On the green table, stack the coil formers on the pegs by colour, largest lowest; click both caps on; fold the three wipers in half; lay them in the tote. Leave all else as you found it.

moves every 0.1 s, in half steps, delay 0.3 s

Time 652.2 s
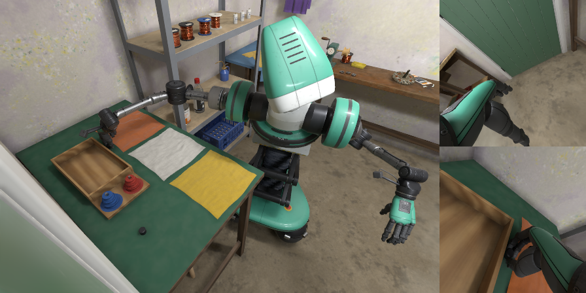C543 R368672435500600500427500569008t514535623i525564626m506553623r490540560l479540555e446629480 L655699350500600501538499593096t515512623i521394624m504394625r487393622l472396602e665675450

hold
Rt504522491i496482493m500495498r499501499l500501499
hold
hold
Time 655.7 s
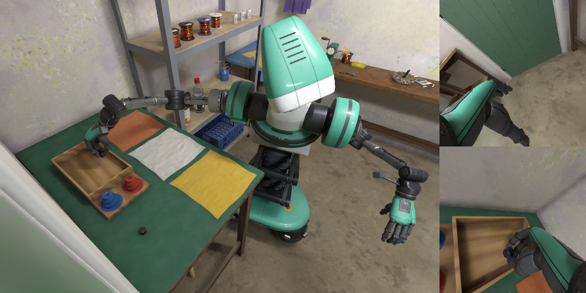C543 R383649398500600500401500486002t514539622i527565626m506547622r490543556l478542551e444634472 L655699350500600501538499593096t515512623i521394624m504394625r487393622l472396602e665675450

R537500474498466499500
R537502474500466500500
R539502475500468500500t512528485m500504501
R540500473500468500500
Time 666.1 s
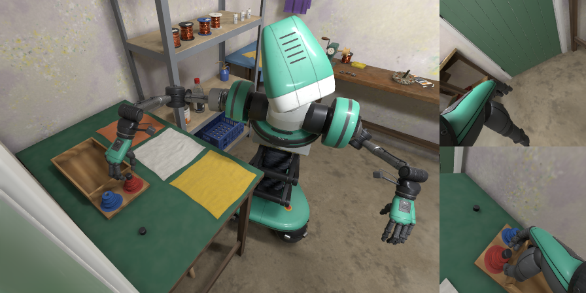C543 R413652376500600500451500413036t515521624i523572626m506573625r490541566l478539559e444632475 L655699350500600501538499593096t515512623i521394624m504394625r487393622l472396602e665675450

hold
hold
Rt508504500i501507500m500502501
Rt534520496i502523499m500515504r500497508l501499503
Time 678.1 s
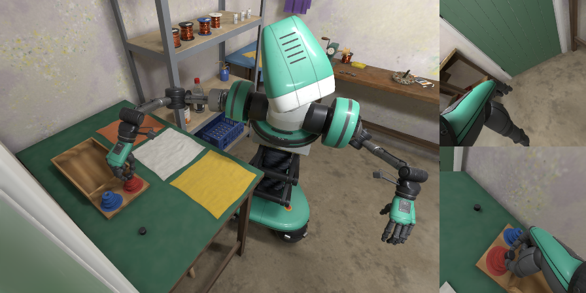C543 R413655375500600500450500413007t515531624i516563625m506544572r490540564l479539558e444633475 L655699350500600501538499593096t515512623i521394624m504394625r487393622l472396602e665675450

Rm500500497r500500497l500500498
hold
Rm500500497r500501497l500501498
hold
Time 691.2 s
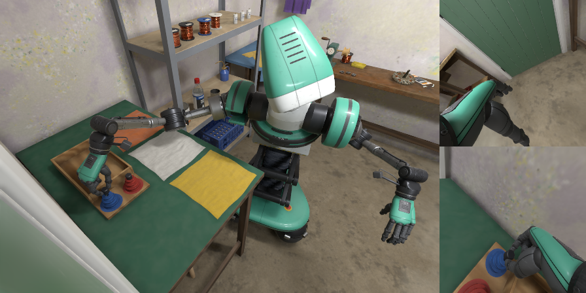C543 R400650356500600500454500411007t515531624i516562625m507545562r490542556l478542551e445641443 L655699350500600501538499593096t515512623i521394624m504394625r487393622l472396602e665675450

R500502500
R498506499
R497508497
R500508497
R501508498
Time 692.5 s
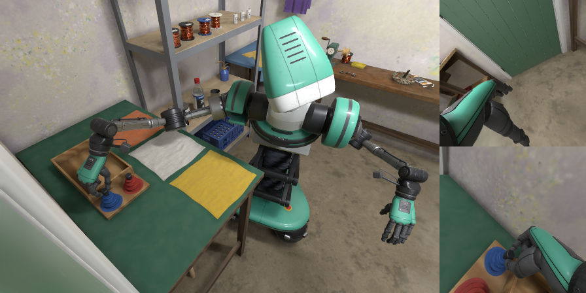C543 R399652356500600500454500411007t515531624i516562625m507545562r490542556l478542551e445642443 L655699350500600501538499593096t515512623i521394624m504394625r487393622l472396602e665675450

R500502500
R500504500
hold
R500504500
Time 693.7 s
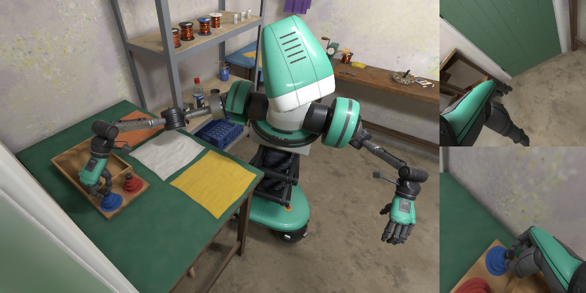C543 R399655356500600500454500411007t515531624i516562625m507545562r490543556l478542551e445642445 L655699350500600501538499593096t515512623i521394624m504394625r487393622l472396602e665675450

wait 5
Rt504526490i504476490m500500501
Rt505534484i506468484
Rt505535483i506467483
hold
Ri507466483m500500499
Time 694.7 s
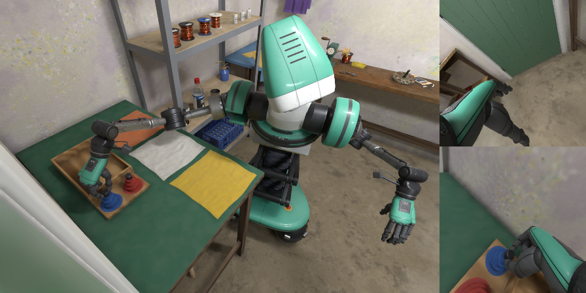C543 R399655356500600500454500411007t515531624i516562625m507545563r490543556l478542551e445642445 L655699350500600501538499593096t515512623i521394624m504394625r487393622l472396602e665675450

hold
R501502498
R500504500
hold
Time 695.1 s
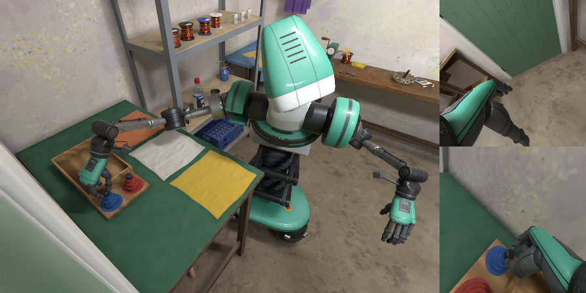C543 R399655356500600500454500411006t516532624i516562625m507545563r490543556l478542551e445642445 L655699350500600501538499593096t515512623i521394624m504394625r487393622l472396602e665675450

R500506500
hold
R501508498
hold
R500510500
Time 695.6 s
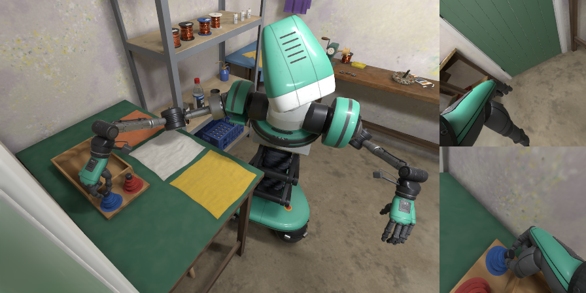C543 R399655356500600500454500411006t516533624i515562625m507545562r490543556l478542551e445643445 L655699350500600501538500593096t515512623i521394624m504394625r487393622l472396602e665675450

hold
R498512499
hold
R500514497
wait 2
R500516500
R500518500
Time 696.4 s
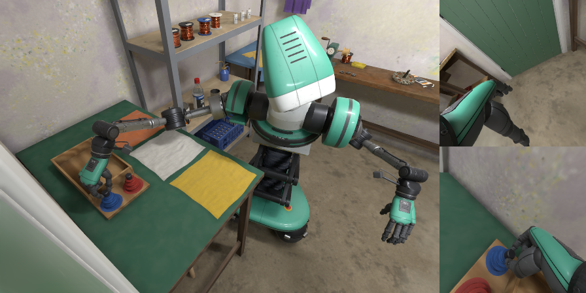C543 R399655356500600499454499411006t516533623i515562625m507545562r490543556l478542551e445643445 L655700350500600501538500593096t515512623i521394624m504394625r487393622l472396602e665675450

hold
R500520497
hold
R500522497
hold
R498524499
hold
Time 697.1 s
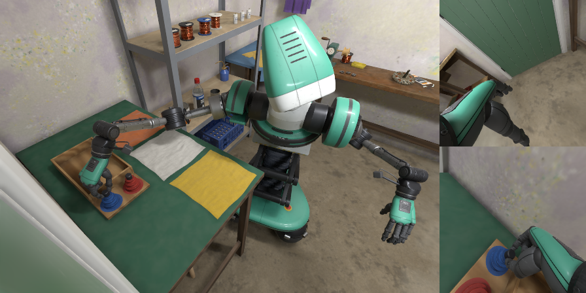C543 R399655356499600499454499411006t516533623i515562625m507545562r490543556l478542551e445643446 L655700350500600501538500593096t515512623i521394624m504394625r487393622l472396602e665675450

R498526499
hold
R500528497
R500530497
hold
R498532499
hold
R498534499
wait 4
R500536497
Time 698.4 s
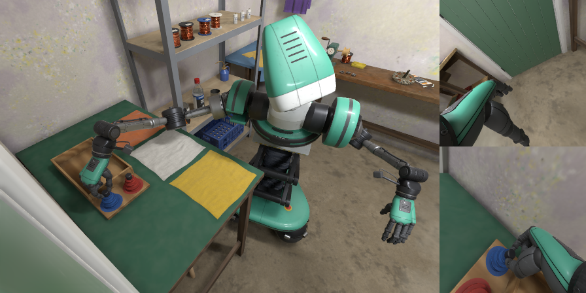C543 R399655356499600498454497411005t515533623i515562625m507545562r490543556l478542551e445643446 L655700350500600500538500593096t515512623i521394624m504394625r487393622l472396602e665675450

hold
R498538499
hold
R498540499
hold
R500542497
hold
hold
R497544497
hold
R500546497
hold
R498548496
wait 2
R498540499
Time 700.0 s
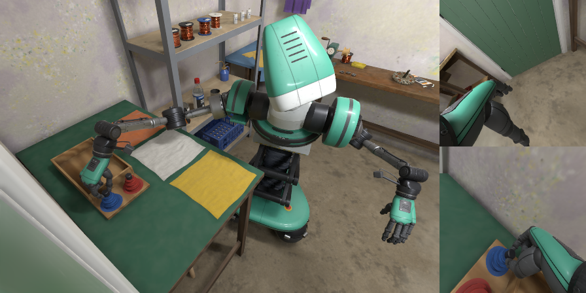C543 R399655356499600497454497411005t515533623i515562625m507545562r490543556l478542551e445644447 L655700350499600500538500593096t515512623i521394624m504394625r487393622l472396602e665675450

R498530499
R498520496
R500510497
R500502497
R498498499t503526489i505473488
R500496500t501509497i502490497
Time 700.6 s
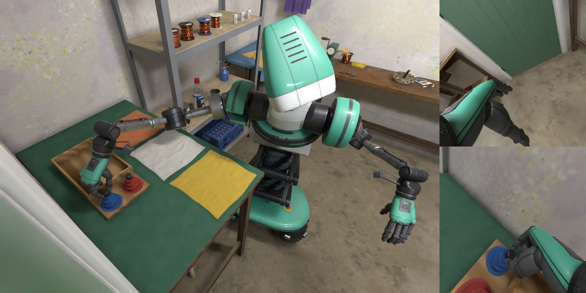C543 R399655356499600498454498411006t515533623i515562625m507545562r490543556l478542551e445643446 L655700350500600501538500593096t515512623i521394624m504394625r487393622l472396602e665675450

Rt500499500i500501500
R501500498t500499500
Rt500499500i499501500
Rt501499500i500502500
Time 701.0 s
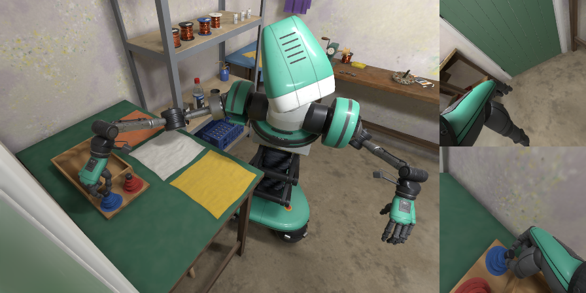C543 R399655356500600500454500411007t515532623i516562625m507545562r490543556l478542551e445643445 L655699350500600501538500593096t515512623i521394624m504394625r487393622l472396602e665675450

Rt501494500i500505500m500500502r500499501l500499501
Rt500492500i500507500m500499506r500499502l500500503
Ri500505500m500498507r500498506l500499504
Rt500497501m500499507r500499504l501497504
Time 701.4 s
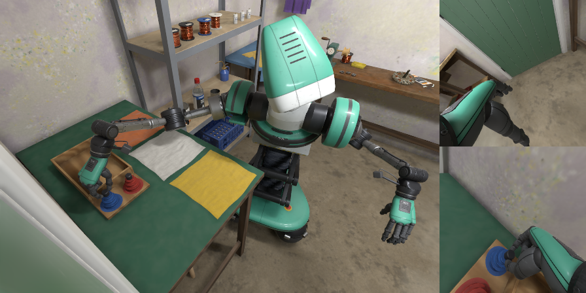C543 R399654356500600500454500411010t515529624i515565625m507545562r490543556l478542551e445643445 L655699350500600501538500593096t515512623i521394624m504394625r487393622l472396602e665675450

Rt500500501m499500506r500498504l501498505
Rr500500505
R500500500r500500504
R500490500r500500502l501500502
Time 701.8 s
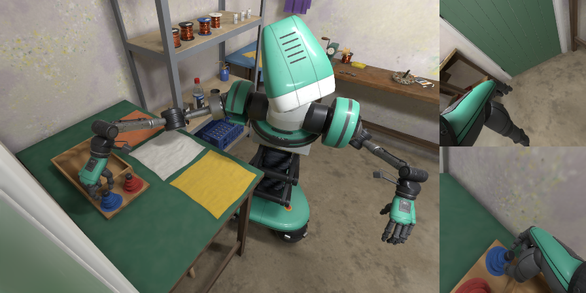C543 R399654356500600500454500411020t515522624i515571625m507543570r490541561l478540555e445643445 L655699350500600501538500593096t515512623i521394624m504394625r487393622l472396602e665675450

R500478500r500500501
R500472500m500500501
R500472500
R500482500
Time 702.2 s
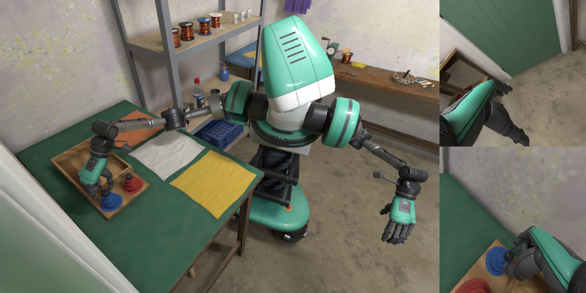C543 R399654356500600500454500411020t515522625i515572625m506543573r490540565l479539559e445642444 L655699350500600501538500593096t515512623i521394624m504394625r487393622l472396602e665675450

hold
hold
hold
hold
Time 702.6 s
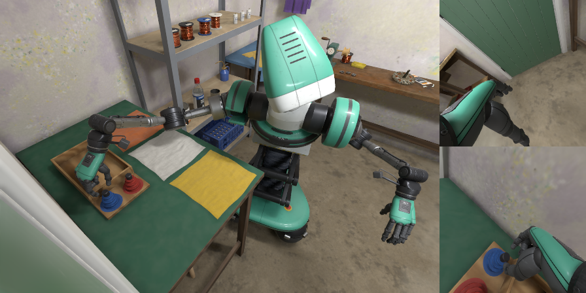C543 R399648356500600500454500411020t515522625i515572625m506543574r490540566l479539560e445640442 L655699350500600501538500593096t515512623i521394624m504394625r487393622l472396602e665675450

hold
R499502502
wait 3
Rt504502500i500504500m500500501
Rt528515497i500520500m500501514r500500505l500500501
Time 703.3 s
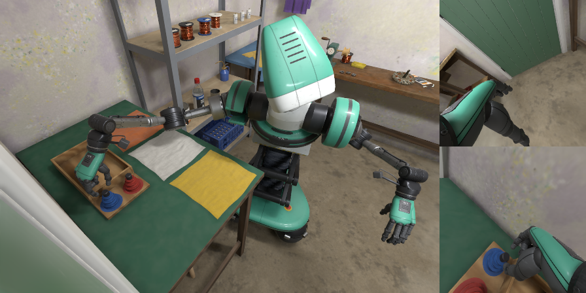C543 R399649356500600500454500411020t515522625i515572625m506543574r490540566l479539560e445640442 L655699350500600501538499593096t515512623i521394624m504394625r487393622l472396602e665675450

Rt548535485i501547490m498530546r498509535l499500514
Rt545553469i508558478m497582543r494551554l492520539
Rt518560457i509544476m499600512r492594530l483563537
Rt493548463i509522483m501573484r494587498l479576511
Rt487527479i505510491r499548482l487557487
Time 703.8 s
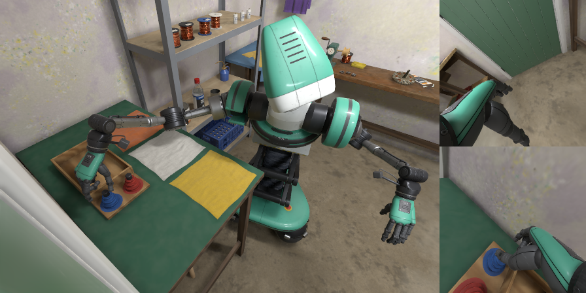C543 R399649356500600500454500411022t556545617i516607621m504557611r490542591l479538570e445640442 L655699350500600501538499593096t515512623i521394624m504394625r487393622l472396602e665675450

Rt494509493i501501500m500506495r501513491l497521487
Rt498493506i494478518m499480512r501494504
Rt493478513i491445529m499433516r502455516l503480512
Rt481464512i492421521m501405483r505414496l511443510
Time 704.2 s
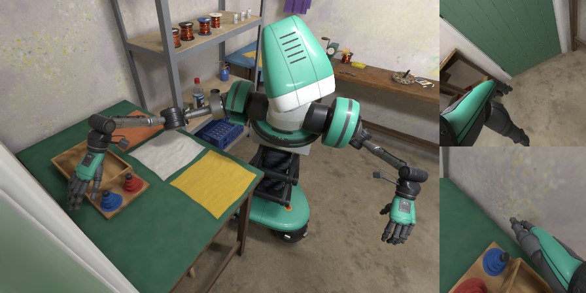C543 R399649356500600500454500411028t560602575i526642599m504648608r482638605l458616592e445640442 L655699350500600501538499593096t515512623i521394624m504394625r487393622l472396602e665675450

Rt470456501i497435507m503425456r507418458l517427479
Rt473465494i501464498m502467458r506454451l514447461
Rt482478495i501489498l509482463
Rt491490497m500498493
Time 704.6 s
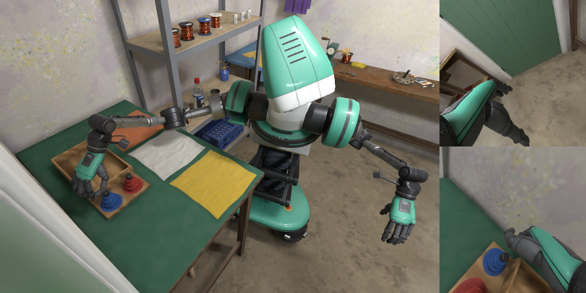C543 R399649356500600500454500411000t546575588i516574629m505560609r486565612l467574604e445640442 L655699350500600501538499593096t515512623i521394624m504394625r487393622l472396602e665675450

Rt497498498i500497499m500500495r500500494l501500494
R500502503t498498498i500495498
R502504507
R501506508t499499499i500497499
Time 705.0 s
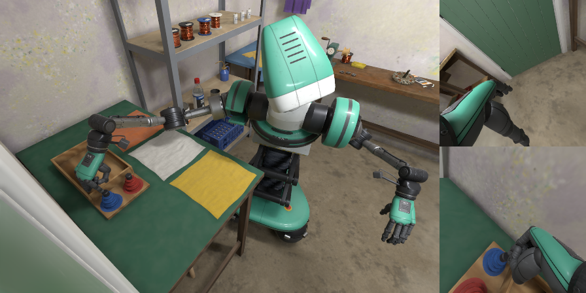C543 R399649356500600500454500411000t523545582i517553626m506543577r490540570l477538561e445640442 L655699350500600501538499593096t515512623i521394624m504394625r487393622l472396602e665675450

R501506506i500497499
R500506503
R500504500i500499500
R500502500
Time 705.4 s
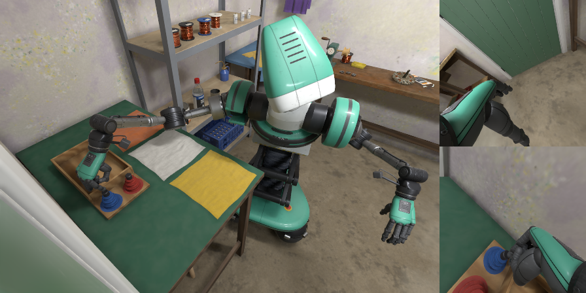C543 R399650357500600500454500411000t521544581i517548624m506544574r490540566l478538560e445641444 L655699350500600501538499593096t515512623i521394624m504394625r487393622l472396602e665675450

R500504500
Ri500502501
R500506500
Ri499503501
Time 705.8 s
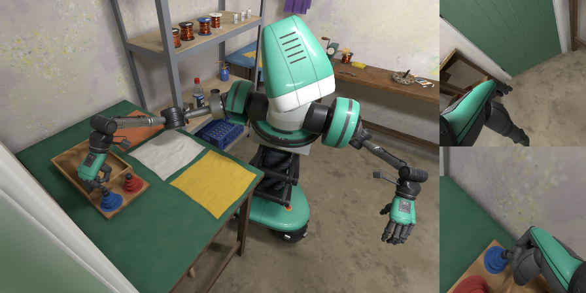C543 R399650357500600500454500411000t521544581i517546624m506544574r490540566l478538560e445641444 L655699350500600501538499593096t515512623i521394624m504394625r487393622l472396602e665675450

R500508500
R500510500i499504501
hold
R500512500i499505501
R500514500
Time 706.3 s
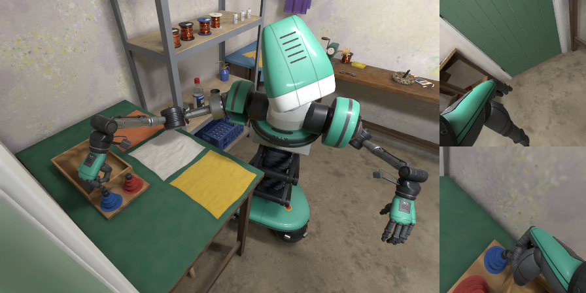C543 R399651357500600500454500411000t521544580i517546624m506544574r490540566l478538560e445641445 L655700350500600501538500593096t515512623i521394624m504394625r487393622l472396602e665675450

hold
R498516499
hold
R498518499i499506502
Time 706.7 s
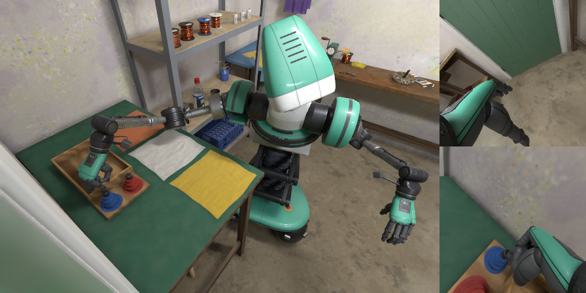C543 R399651358500600499454499411000t521544580i518546624m506544574r490540566l478538560e445642445 L655700350500600501538500593096t515512623i521394624m504394625r487393622l472396602e665675450

R500520500
hold
R498522499i499508502
R498524499
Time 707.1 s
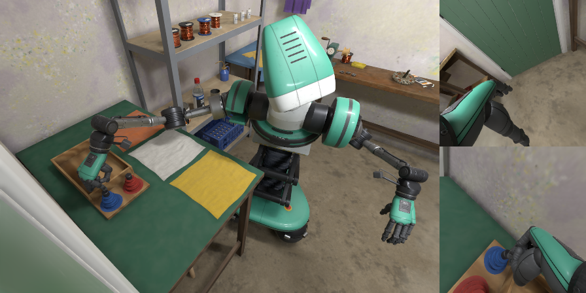C543 R399651357500600499454499411000t521544580i518545624m506544574r490540566l478538560e445642445 L655700350500600501538500593096t515512623i521394624m504394625r487393622l472396602e665675450

hold
R498524499
R497526497
Ri498509503
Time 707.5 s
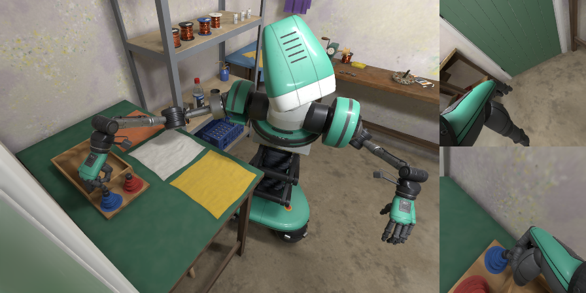C543 R399651358500600499454499411000t521544580i518545623m506544574r490540566l478538560e445642445 L655700350500600501538500593096t515512623i521394624m504394625r487393622l472396602e665675450

R498528499i498510503
R498530499
Ri498512503
R497532497
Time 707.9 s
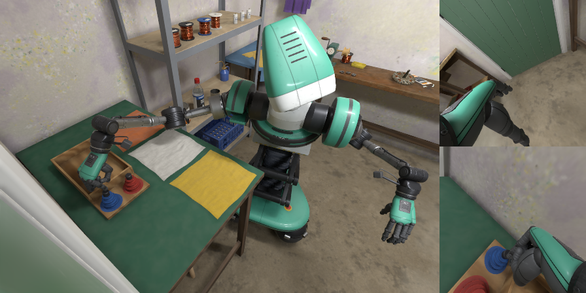C543 R399651358500600499454499411000t521543580i518544623m506544574r490540566l478538560e445642445 L655700350500600501538500593096t515512623i521394624m504394625r487393622l472396602e665675450

R497534497
hold
R496536499i498512503
R496538499i498513503
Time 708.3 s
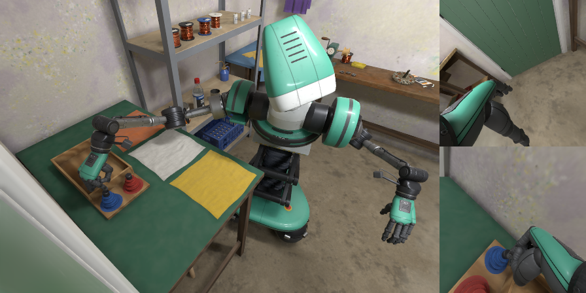C543 R399651358500600498454498411000t521544580i518545623m506544574r490540566l478538560e445642446 L655700350500600500538500593096t515512623i521394624m504394625r487393622l472396602e665675450

hold
R497540497
R497542497i498514504
hold
R496544499i497514503
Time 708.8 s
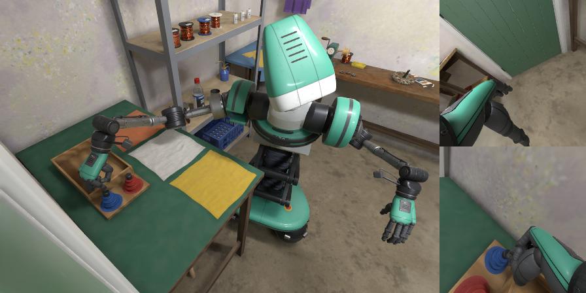C543 R399651358499600498454498411000t521543580i518545623m506544574r490540566l478538560e445642446 L655700350500600500538500593096t515512623i521394624m504394625r487393622l472396602e665675450

Ri497515503
R497546497
R495508496504500498500
Ri497516503
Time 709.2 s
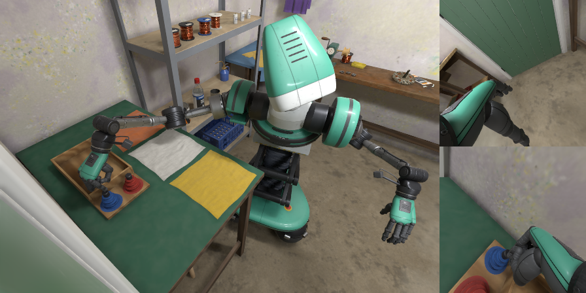C543 R399651358499600497454497411000t521544580i517546624m506544574r490540566l478538560e445642446 L655700350499600500538500593096t515512623i521394624m504394625r487393622l472396602e665675450

R494508495
hold
Ri498512502 L500500500
hold
